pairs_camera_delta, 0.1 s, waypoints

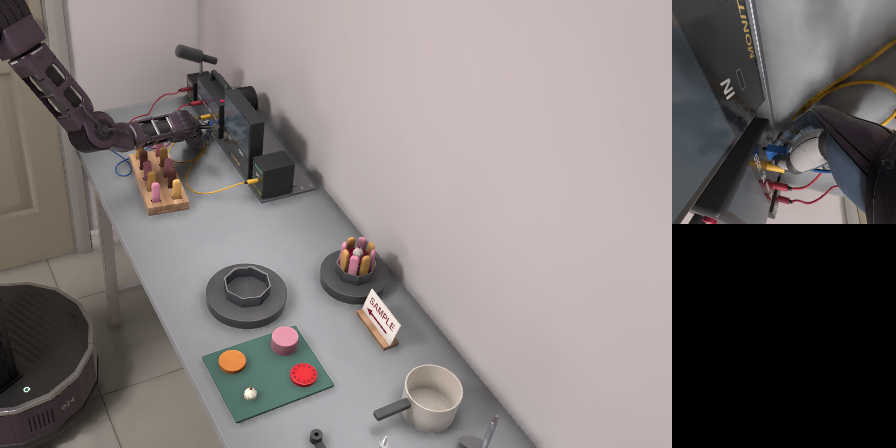R -361 -275 2191, 24 -57 79, -21 76 61, 6, tips 11 30 105, 20 48 106, 5 50 106, -9 36 47, -18 35 43. Base. Camera 1295, 11 -76 -64

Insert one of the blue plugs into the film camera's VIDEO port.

position x=+6 y=-3 z=+0 rotation rx=+0.0 ry=+0.2 rz=+0.0 grip=-6 thumb thumb_x=+4 thumb_y=+21 thumb_z=-8 index index_x=-2 index_y=-11 index_z=-4 middle middle_x=-1 middle_y=-10 middle_z=-5 ring ring_x=+0 ring_y=+0 ring_z=+0 little little_x=+0 little_y=+0 little_z=+0 | base forward=+0 left=+0 turn_left=+0.0
